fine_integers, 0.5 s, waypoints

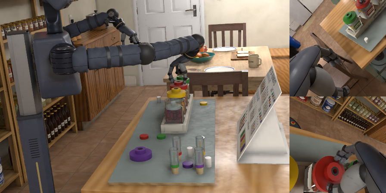R 607 -19 172, 0 0 -100, -61 80 1, 54, tips 15 13 124, 24 81 126, 7 81 125, -10 41 66, -22 39 59. L 462 412 285, 1 0 -100, -76 64 -1, 56, tips 16 -11 124, 23 -82 126, 6 -82 125, -10 -40 66, -21 -39 59. Base. Camera 29 -1897 669, 20 94 -28, 97 -23 -8
60664,-1941,17196,10026,-29740,-97,5353,1518,1251,12432,2383,8098,12570,652,8110,12550,-1007,4057,6576,-2154,3927,5948,46166,41167,28478,-13215,28420,-48,5572,1556,-1128,12440,2326,-8193,12552,625,-8207,12538,-975,-4030,6627,-2103,-3911,5931,0,0,0

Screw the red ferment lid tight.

60646,-1970,16902,9976,-29788,25,2331,1523,2607,12438,2343,6731,12536,653,6785,12518,-1038,4039,6488,-2082,3943,5906,46154,41134,28480,-13213,28414,-45,5563,1611,-1127,12430,2295,-8187,12548,627,-8200,12534,-978,-4044,6582,-2077,-3914,5944,5,1,4
